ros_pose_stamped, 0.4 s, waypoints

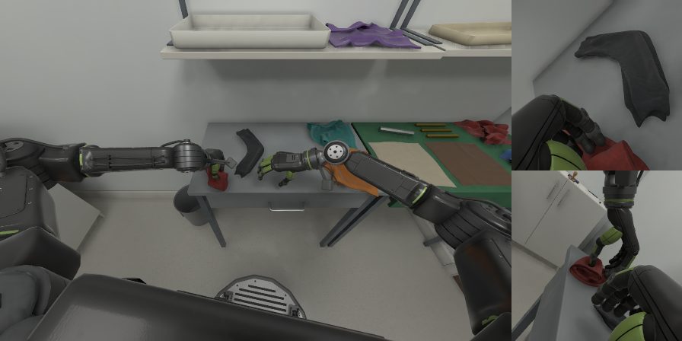R 456 23 831, 1 37 -93, 0 93 37, 62, tips 15 8 124, 21 85 126, 4 85 125, -13 86 121, -28 88 109. L 472 220 811, 4 0 -100, -100 -4 -4, 27, tips 15 -26 124, 21 -68 125, 4 -68 125, -13 -68 122, -28 -71 109. Base. Head 10 50. Camera 98 15 1304, 63 11 -77, 17 -98 0
right_pose: {position: {x: 0.4563, y: 0.0226, z: 0.8311}, orientation: {x: -0.001, y: 0.982, z: 0.189, w: 0.003}}
right_gripper: {position: 0.0617}
right_thumb: {thumb_x: 0.0152, thumb_y: 0.0082, thumb_z: 0.1245}
right_index: {index_x: 0.0211, index_y: 0.0849, index_z: 0.1256}
right_middle: {middle_x: 0.0036, middle_y: 0.0849, middle_z: 0.1252}
right_ring: {ring_x: -0.0127, ring_y: 0.0855, ring_z: 0.1213}
right_little: {little_x: -0.0280, little_y: 0.0879, little_z: 0.1094}
left_pose: {position: {x: 0.4717, y: 0.2197, z: 0.8113}, orientation: {x: -0.720, y: 0.694, z: -0.014, w: 0.016}}
left_gripper: {position: 0.0268}
left_thumb: {thumb_x: 0.0152, thumb_y: -0.0258, thumb_z: 0.1243}
left_index: {index_x: 0.0209, index_y: -0.0675, index_z: 0.1249}
left_middle: {middle_x: 0.0037, middle_y: -0.0677, middle_z: 0.1251}
left_ring: {ring_x: -0.0128, ring_y: -0.0683, ring_z: 0.1216}
left_little: {little_x: -0.0280, little_y: -0.0706, little_z: 0.1093}
base: {forward: 0.0000, left: 0.0000, turn_left: 0.000}
head: {pan: 0.175, tilt: 0.872}

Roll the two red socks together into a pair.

right_pose: {position: {x: 0.4566, y: 0.0226, z: 0.8308}, orientation: {x: -0.001, y: 0.982, z: 0.189, w: 0.003}}
right_gripper: {position: 0.0618}
right_thumb: {thumb_x: 0.0152, thumb_y: 0.0080, thumb_z: 0.1245}
right_index: {index_x: 0.0210, index_y: 0.0844, index_z: 0.1256}
right_middle: {middle_x: 0.0036, middle_y: 0.0844, middle_z: 0.1252}
right_ring: {ring_x: -0.0126, ring_y: 0.0850, ring_z: 0.1213}
right_little: {little_x: -0.0279, little_y: 0.0879, little_z: 0.1094}
left_pose: {position: {x: 0.4690, y: 0.2175, z: 0.8159}, orientation: {x: -0.704, y: 0.697, z: -0.095, w: 0.099}}
left_gripper: {position: 0.0240}
left_thumb: {thumb_x: 0.0151, thumb_y: -0.0306, thumb_z: 0.1233}
left_index: {index_x: 0.0209, index_y: -0.0669, index_z: 0.1249}
left_middle: {middle_x: 0.0037, middle_y: -0.0669, middle_z: 0.1251}
left_ring: {ring_x: -0.0128, ring_y: -0.0630, ring_z: 0.1216}
left_little: {little_x: -0.0280, little_y: -0.0650, little_z: 0.1093}
base: {forward: 0.0001, left: 0.0000, turn_left: 0.000}
